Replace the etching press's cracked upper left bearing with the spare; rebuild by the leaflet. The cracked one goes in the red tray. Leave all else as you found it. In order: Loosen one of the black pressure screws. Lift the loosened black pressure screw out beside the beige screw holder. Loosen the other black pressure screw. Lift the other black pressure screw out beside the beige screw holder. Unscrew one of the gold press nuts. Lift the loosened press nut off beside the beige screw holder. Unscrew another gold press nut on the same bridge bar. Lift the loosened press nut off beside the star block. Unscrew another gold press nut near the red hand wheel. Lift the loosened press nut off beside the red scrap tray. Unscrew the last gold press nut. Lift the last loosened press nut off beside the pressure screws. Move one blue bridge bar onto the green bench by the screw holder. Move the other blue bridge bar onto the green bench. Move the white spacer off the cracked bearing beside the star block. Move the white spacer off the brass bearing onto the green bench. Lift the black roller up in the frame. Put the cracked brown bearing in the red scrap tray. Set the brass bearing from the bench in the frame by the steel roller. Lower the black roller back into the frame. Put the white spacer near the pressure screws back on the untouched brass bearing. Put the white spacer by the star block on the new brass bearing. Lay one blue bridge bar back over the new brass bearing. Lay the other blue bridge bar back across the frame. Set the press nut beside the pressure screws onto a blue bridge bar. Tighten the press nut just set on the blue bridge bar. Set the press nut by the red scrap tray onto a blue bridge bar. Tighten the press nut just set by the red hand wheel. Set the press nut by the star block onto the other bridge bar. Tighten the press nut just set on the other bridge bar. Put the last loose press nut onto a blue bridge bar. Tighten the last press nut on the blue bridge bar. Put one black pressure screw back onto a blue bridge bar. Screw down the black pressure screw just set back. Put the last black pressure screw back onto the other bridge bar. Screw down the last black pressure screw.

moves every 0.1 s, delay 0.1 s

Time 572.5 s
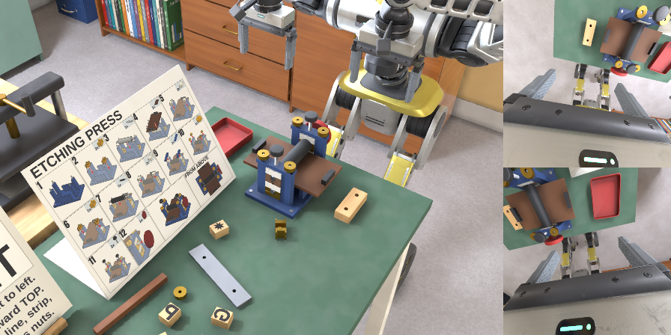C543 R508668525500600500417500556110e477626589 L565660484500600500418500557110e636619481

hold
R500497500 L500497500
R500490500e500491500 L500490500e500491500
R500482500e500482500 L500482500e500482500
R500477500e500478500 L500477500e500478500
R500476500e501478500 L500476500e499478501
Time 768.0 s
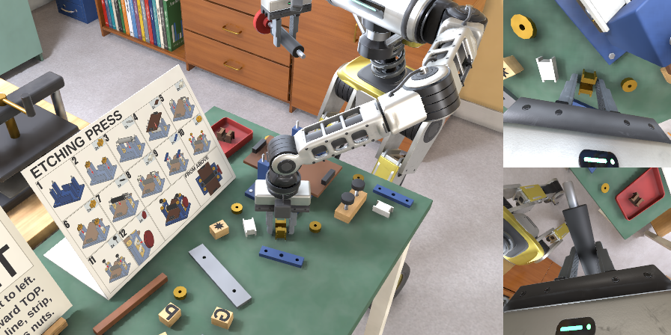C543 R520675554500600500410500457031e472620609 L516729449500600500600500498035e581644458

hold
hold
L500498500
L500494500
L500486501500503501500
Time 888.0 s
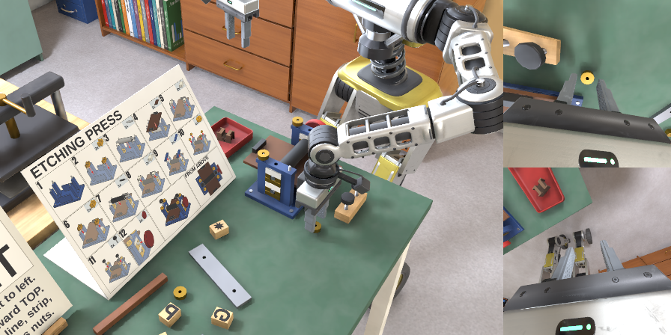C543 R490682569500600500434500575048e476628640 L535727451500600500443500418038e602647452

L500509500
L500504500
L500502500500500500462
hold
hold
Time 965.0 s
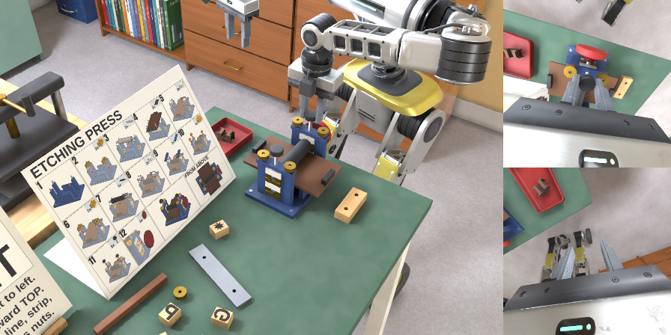C543 R490682569500600500434500575048e476628640 L534693503500600500570500429028e590627458

L500500500500560500500
L500500500500560500500e498506499
L500500500500560500500
L500500500500560500500
L500500500500559500500
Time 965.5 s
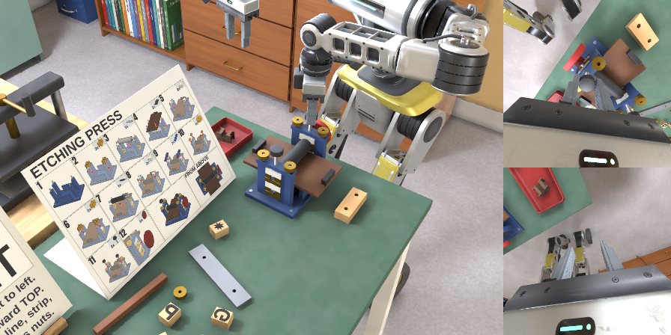C543 R490682569500600500434500575048e476628640 L534693502500600500466500406028e589631457

L500500500500559500500
L500500500500560500500e500504499
L500500500500560500500
L500500500500560500500
L500500500500560501500
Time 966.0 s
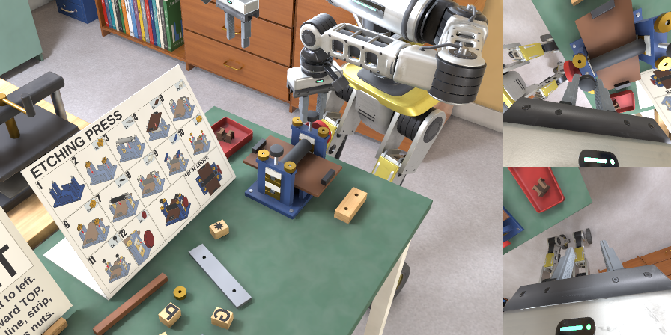C543 R490682569500600500434500575048e476628640 L534693502501600500401501490028e589635456

L500500501500559501500e500505499
L500500501500559500500
L500500500500560500500
L500500500500560500500
L500500500500560500500e502504498
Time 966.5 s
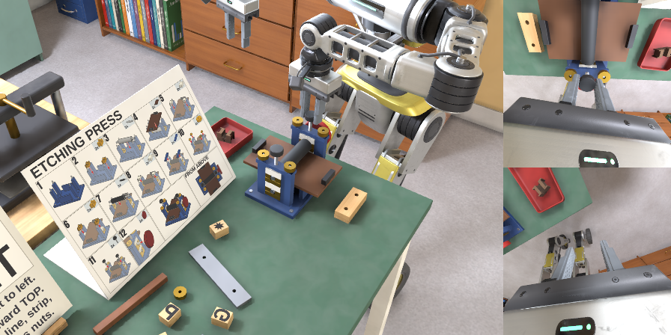C543 R490682569500600500434500575048e476628640 L534694502500600499447501585028e588639456

L500500500500560500500
L500500500500559500500
L500500500501555500500
L500500500500535500500
L500500500500513500500
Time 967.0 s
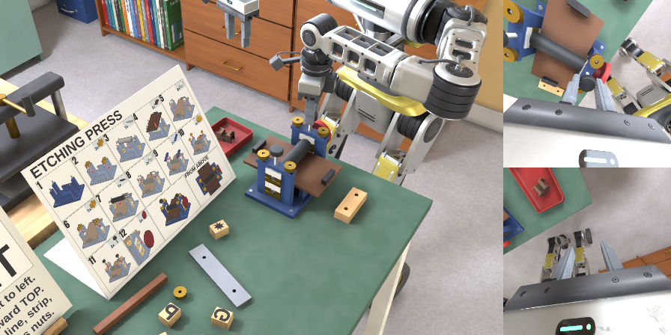C543 R490682569500600500434500575048e476628640 L534694502500600500540501592028e588642456

hold
hold
L500500500500475500510e501495500
L500500500500450500509
L500500500500441500500
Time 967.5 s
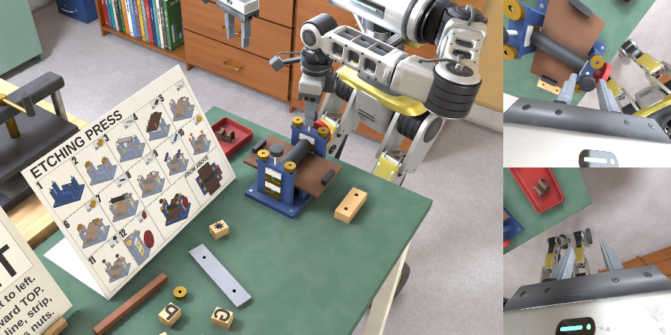C543 R490682569500600500434500575048e476628640 L534694502500600499495501600037e588640456

L500500500501440500500e501493501
L500500500501440500500
L500500500500441500500
L500500500500441500500
L500500500500440500500e501493501
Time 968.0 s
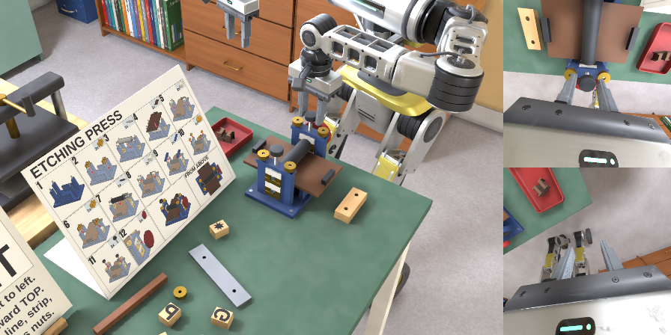C543 R490682569500600500434500575048e476628640 L533694502500600500413500550037e589637456

L500500500500440500500
L500499500500441500500
L500500501500441500500
L500500500500440500500e501490502
L500500500500440500500
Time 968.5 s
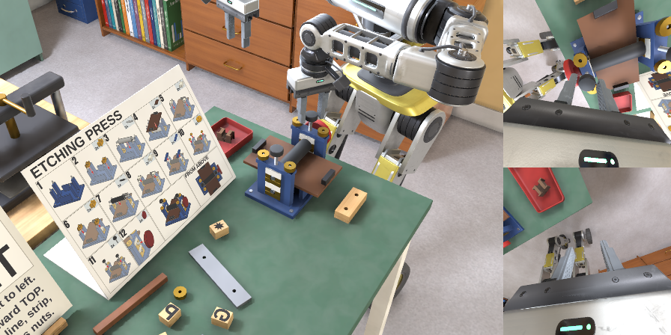C543 R490682569500600500434500575048e476628640 L533694502500600500425500434037e589633457

L500499500500440500500
L501500500500441500500
L500500500500441500500
L500500500500440500500e501491502
L500500500500440500500
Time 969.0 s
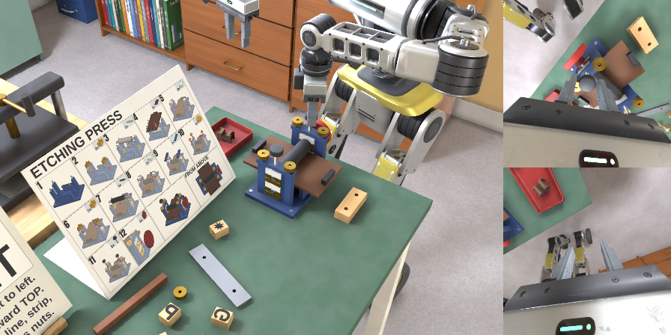C543 R490682569500600500434500575048e476628640 L534694502500600500515500401037e589630458

L500500500500441500500
L500500500500441500500
L500500500500440500500e500489504
L500500501500440500500
L500500500500441500500
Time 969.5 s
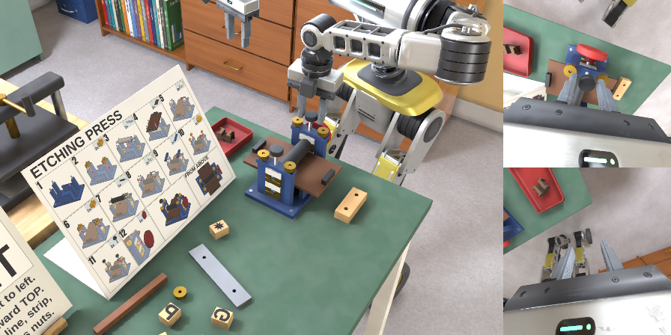C543 R490682569500600500434500575048e476628640 L534694503500600500596500471037e590625459

L500500500500449500463
L500500500500490500500
L500500500500535500500e500503499
L500500500500556500500
L500500500500559500500
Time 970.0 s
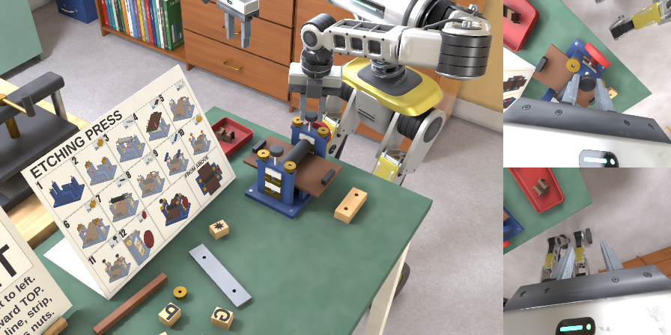C543 R490682569500600500434500575048e476628640 L534694503500600500590500455028e590625459

L500500500500559500500
L500500500500560500500
L500500500500560500500e499507498
L500500500500560500500
L500500500500560500500
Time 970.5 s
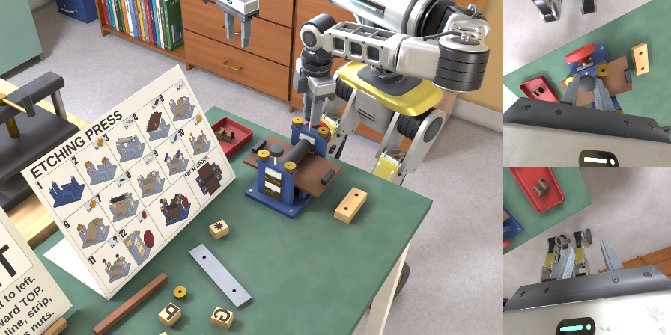C543 R490682569500600500434500575048e476628640 L534694502500600500510500401028e589630458

L500500500500559500500
L500500500500559500500
L500500500500560500500e500504499
L500500500500560500500
L500500500500560500500
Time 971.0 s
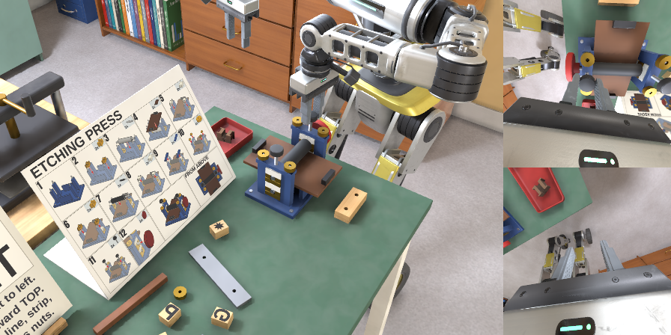C543 R490683569500600500434500575048e476628640 L534694502500600500415500447028e589634457

L500500500500560500500
L500500501500559500500
L500500501500559500500e500504499
L500500501500560500500
L500500501500560500500
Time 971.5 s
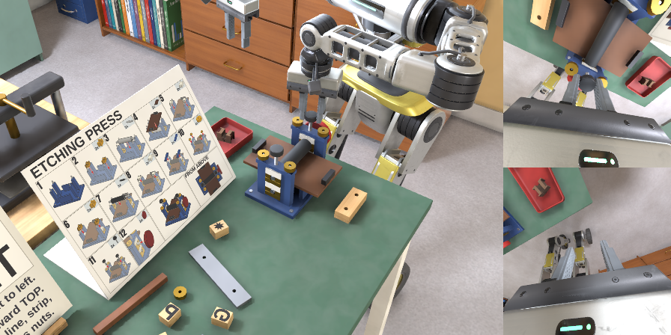C543 R490682569500600500434500575048e476628640 L534694502500600499416501553028e588637456

L500500500500560500500
L500500500500560500500e501503499
L500500500500560500500
L500500500500559500500
L500500500500555500500
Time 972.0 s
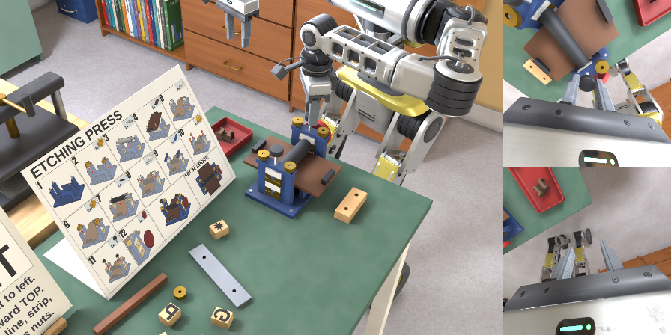C543 R490682569500600500434500575048e476628640 L533694502500600500511500599028e588641456

L500500500500535500500
L500500500500513500500
hold
hold
L500500500500475500510e501495500
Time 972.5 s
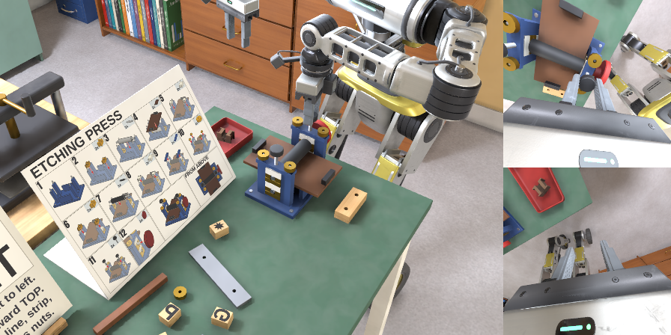C543 R490682569500600500434500575048e476628640 L533694502500600500542500591028e588642456

L500500500500450500509
L500500500500441500500
L500500500500441500500
L500499500500440500500e500493501
L500500500501440500500
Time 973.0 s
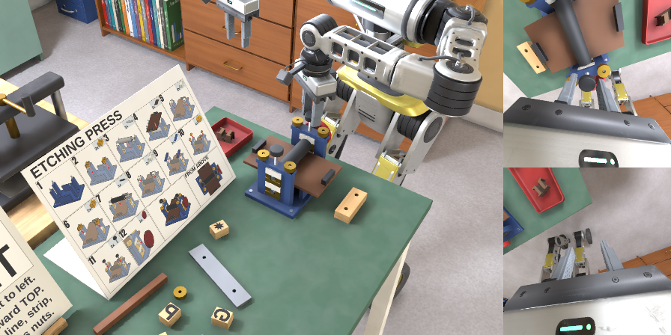C543 R490682569500600500434500575048e476628640 L533694502500600499434501575037e588639456

L500500500501440500500
L500500500500441500500e501492501
L500500500500441500500
L500500500500440500500
L500500500500440500500
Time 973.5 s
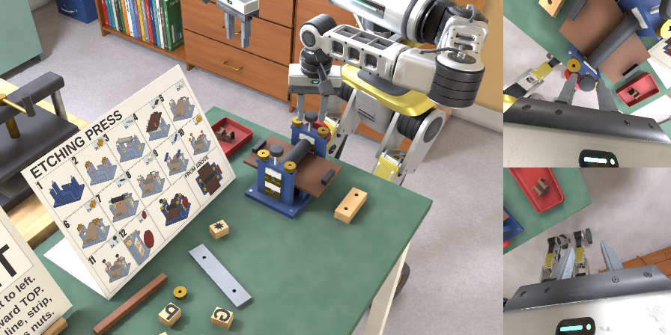C543 R490682569500600500434500575048e476628640 L533694502500600500404500473037e589636456

L500500500500441500500e501490502
L500500501500441500500
L500499501500440500500
L501500500500440500500
L500500500500441500500
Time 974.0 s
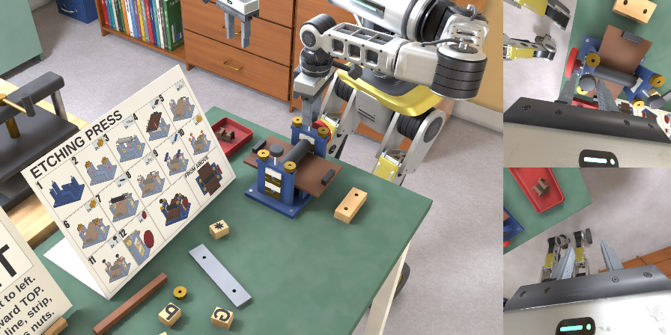C543 R490682569500600500434500575048e476628640 L534694503500600500482500402037e589632457

L500500500500441500500
L500500500500440500500e501490503
L500500500500440500500
L500500500500441500500
L500500500500441500500
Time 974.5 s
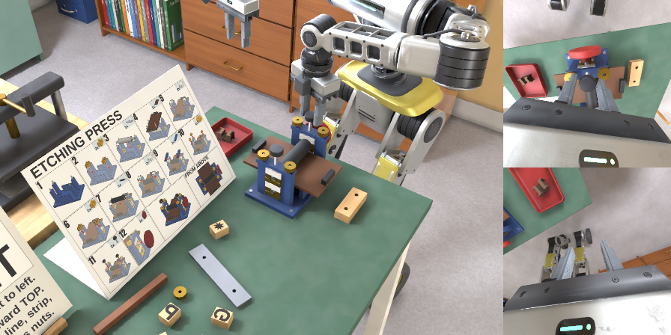C543 R490682569500600500434500575048e476628640 L534694503500600500573500432037e590628458

L500500500500440500500e500489504
L500500500500440500500
L500500500500449500463
L500500500500490499500
L499499500500535500500
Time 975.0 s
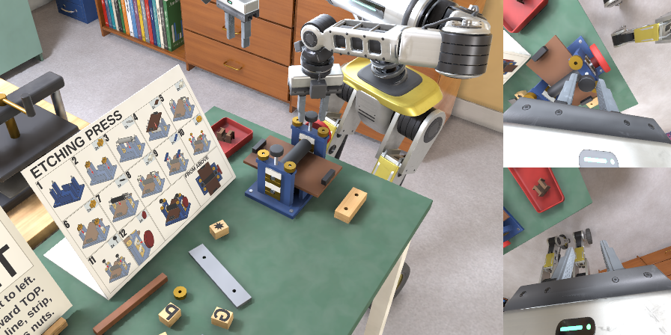C543 R490682569500600500434500575048e476628640 L534694503500600500600500498028e590624460

L500499500500556500500e500507497
L500499500500560500500
L500499500500560500500
L500499500500559500500
L500499500500559500500e500507498
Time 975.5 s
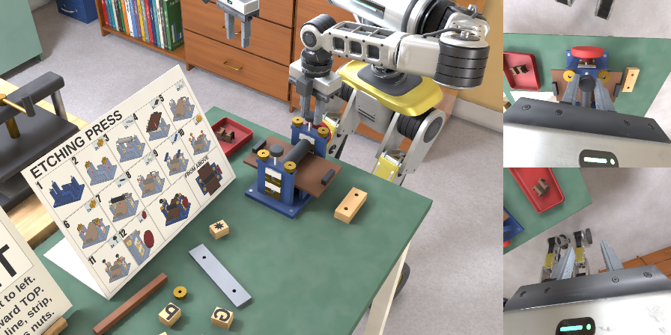C543 R490682569500600500434500575048e476628640 L534694503500600500552500415028e590629458

L500499500500560500500
L500499500500560500500
L500499500500560500500e498507499
L500499500500559500500
L500500500500559500500
